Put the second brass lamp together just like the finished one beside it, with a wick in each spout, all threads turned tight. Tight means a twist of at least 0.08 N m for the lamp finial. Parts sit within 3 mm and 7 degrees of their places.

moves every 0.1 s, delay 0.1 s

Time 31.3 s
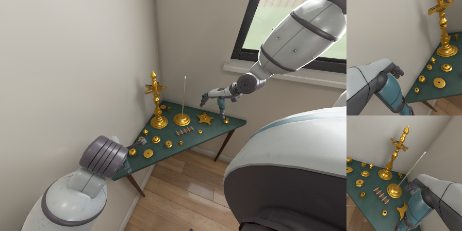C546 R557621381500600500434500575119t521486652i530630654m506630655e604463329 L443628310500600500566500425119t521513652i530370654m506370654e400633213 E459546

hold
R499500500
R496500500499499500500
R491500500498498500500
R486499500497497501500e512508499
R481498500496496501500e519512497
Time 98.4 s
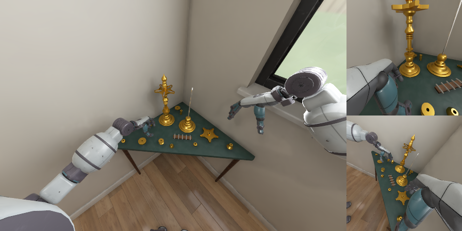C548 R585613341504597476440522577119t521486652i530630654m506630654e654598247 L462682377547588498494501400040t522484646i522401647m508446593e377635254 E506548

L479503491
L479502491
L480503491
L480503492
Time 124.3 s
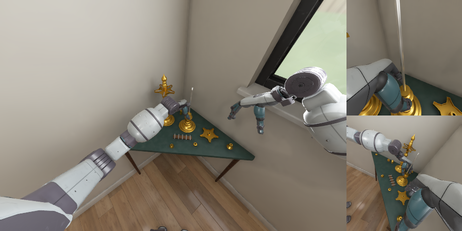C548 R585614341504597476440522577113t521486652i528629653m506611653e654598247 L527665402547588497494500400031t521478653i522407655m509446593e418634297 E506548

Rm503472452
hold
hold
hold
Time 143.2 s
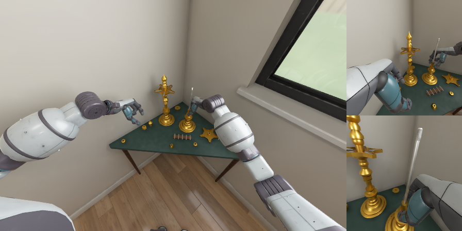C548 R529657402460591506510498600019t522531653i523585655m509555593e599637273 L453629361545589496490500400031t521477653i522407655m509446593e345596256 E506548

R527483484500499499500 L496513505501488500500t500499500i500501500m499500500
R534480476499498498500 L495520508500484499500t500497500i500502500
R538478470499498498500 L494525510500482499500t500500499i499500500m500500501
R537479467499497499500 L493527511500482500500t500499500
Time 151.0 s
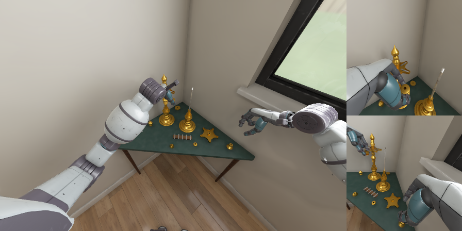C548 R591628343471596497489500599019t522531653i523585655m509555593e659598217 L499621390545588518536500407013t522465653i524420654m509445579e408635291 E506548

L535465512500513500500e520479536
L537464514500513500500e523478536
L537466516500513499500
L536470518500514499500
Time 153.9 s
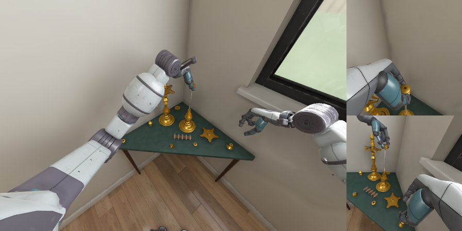C548 R591628343471596497489500599019t522531653i523585655m509555593e659598217 L527604402548588499498500400012t523465653i524420654m509445579e425620314 E506548

L500533500
L500541500
L500547500e493516482
L500548500
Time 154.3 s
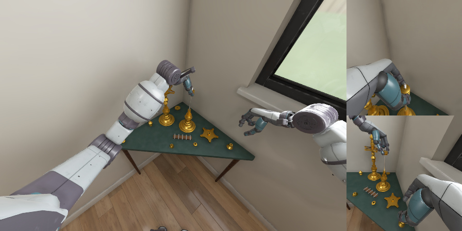C548 R591628343471596497489500599019t522531653i523585655m509555593e659598217 L527617402548588499498500400012t523465653i524420654m509445579e424626309 E506548

L500547501
L500546500
L500541500
L500535500
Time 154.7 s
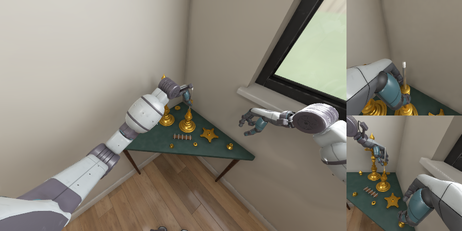C548 R591628343471596497489500599019t522531653i523585655m509555593e659598217 L527637402548588499498500400013t523465653i524420654m509445579e422632301 E506548

L500523501
L500514500t501481495i502518495
L500505500t501494499i501506499
Lt500501500i500499500
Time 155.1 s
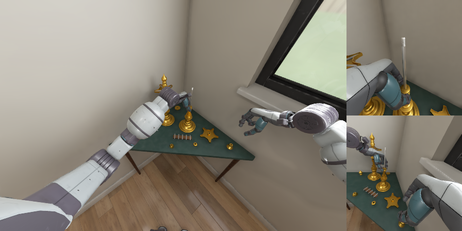C548 R591628343471596497489500599019t522531653i523585655m509555593e659598217 L527648402548588499498500400013t523465653i523420654m509445579e422635297 E506548

hold
Li500499500
Lt500500499
Lt500502500i500497500
Lt500507500i499493500m500501504
Lt499508500i498492499m500500507
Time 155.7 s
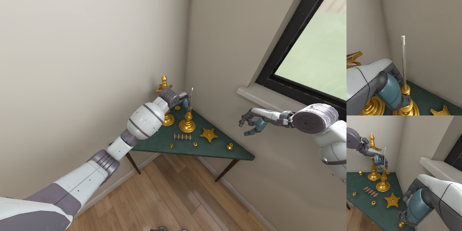C548 R591628343471596497489500599019t522531653i523585655m509555593e659598217 L527649402548588499498500400017t523468653i523417655m509445579e422636297 E506548

Lt499505500i499495500m500500507
Lt499501500m500500508
Lm500500507
hold
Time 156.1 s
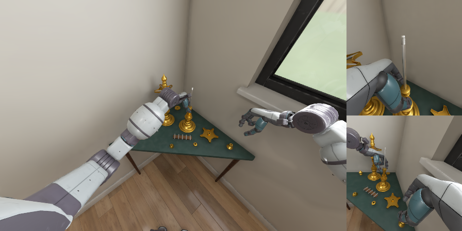C548 R591628343471596497489500599019t522531653i523585655m509555593e659598217 L527649402548588499498500400027t522475653i522410655m509445587e422636297 E506548

hold
R500506499500503501500t499497500i499503500 L500492500m500500501
R500513497500507502500t500494500i499507500 L499482499500501500500e496493507
R501522497500510503500t500490500i499510499 L492472493500502500500e488491507
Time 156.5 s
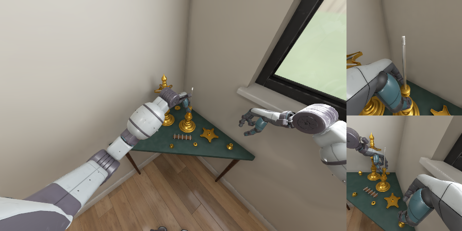C548 R591629343471596497491500600019t522530653i523585655m509555593e658598216 L527648402548588499498500400026t522474653i522410655m509445592e422635297 E506548

R504530498500513503500t500491500i499508499 L482467487500502500500e480491503
R508536498500515504500 L470472482500502500500
R510538499501516504500 L462478478500503500500
R513541501501518504500 L457486476499504501500
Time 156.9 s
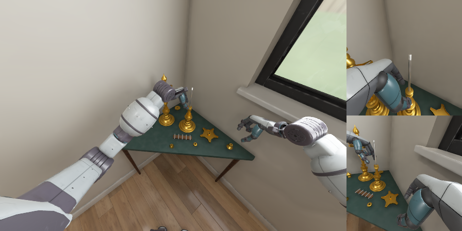C548 R593641343465594503509500600034t521520653i522595654m509555593e653607209 L519635398548588499495501400026t522474653i522410655m509445592e414632298 E506548

R514542502501519504500 L456489477
R516543504502519504500 L455493478499503500500
R516543504503518504500 L454496477499503500500
R516543505503518504500 L453497477499503500500
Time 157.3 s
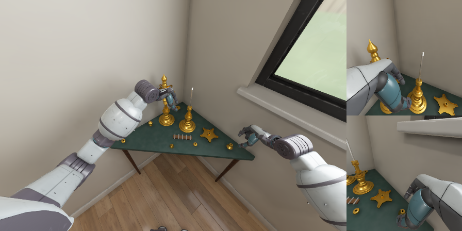C548 R599658344461591514536501593035t521520653i521596654m509555593e641621200 L501630387548588497491501400026t522474653i522410655m509445592e397630289 E506548

R514543505502519503500 L453497478499503500500
R511540506502517503500 L453499479499503500500
R507537507503514502500 L453500479499503500500
R503530507502511501500 L453500479
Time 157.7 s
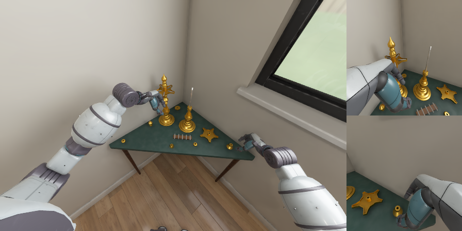C548 R605676347460588527558501581035t521520653i521596654m509555593e623636195 L481629378547588495488501401026t522474653i522410655m509445592e378626277 E506548

R499522506501508500500 L454500478499502500500
R498511504 L456500479499503500500
R498504502501502499500 L458500481e462471468
L468499485500502500500
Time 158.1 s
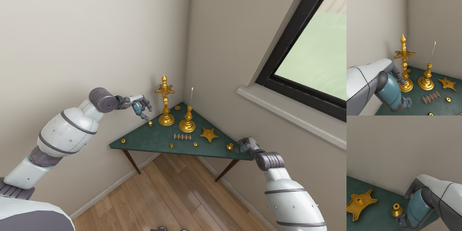C548 R606686350462586533567501574035t521520653i521596654m509555593e612643196 L461629368547588493484501401026t522474653i522410655m509445592e361617262 E506548

L479500489
L490501495
L497501499
hold
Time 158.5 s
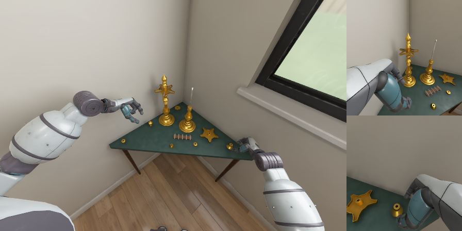C548 R605686350463586534568500574035t521520653i521596654m509555593e611644196 L451628363547588493483501401026t522474653i522410655m509445592e352609253 E506548

hold
R500500500
hold
hold
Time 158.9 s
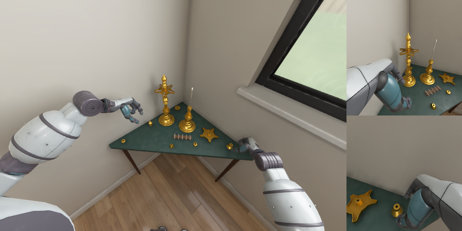C548 R605686350463586534568500574035t521520653i521596654m509555593e611644196 L451628363547588492483501401026t522474653i522410655m509445592e352609253 E506548

hold
R497507503
R494515506
R491520508 L499500500
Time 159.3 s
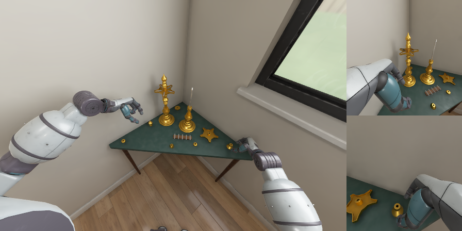C548 R604688351463586534568500574035t521520653i521596654m509555593e610645196 L451628363547588492483501401026t522474653i522410655m509445592e352609253 E506548

R490521509
R492517507
R496511504
R498505502
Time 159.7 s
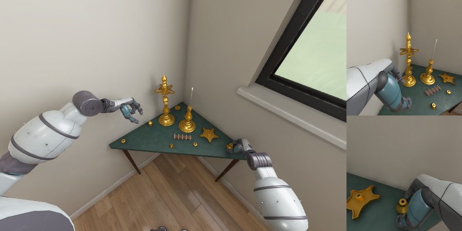C548 R601695354463586534568500574035t521520653i521596654m509555593e605648199 L451628363547588492483501401026t522474653i522410655m509445592e352609253 E506548

hold
hold
Rt500503500i500499500
R500502500500500500500t499507500i500496500
hold
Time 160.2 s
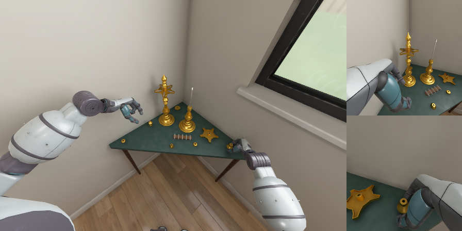C548 R601696354463586534568500574035t522520653i521595654m509555593e604648200 L451628363547588492483501401026t522474653i522410655m509445592e352609253 E506548

Rt499505500i500496500
Rt499504500i500496501
Rt499504500
Ri501496500
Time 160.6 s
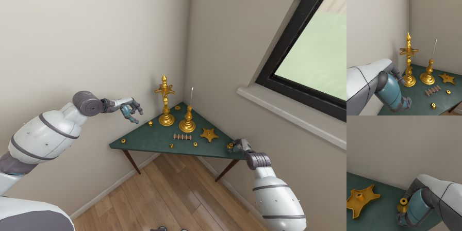C548 R601696354463586534568500574028t522524653i522591655m509555593e605648200 L451628363547588492483501401026t522474653i522410655m509445592e352609253 E506548

Rt499505500i501493500
Rt499505500
Rt499506500i500499500
Rt499507499i500495499m500500499
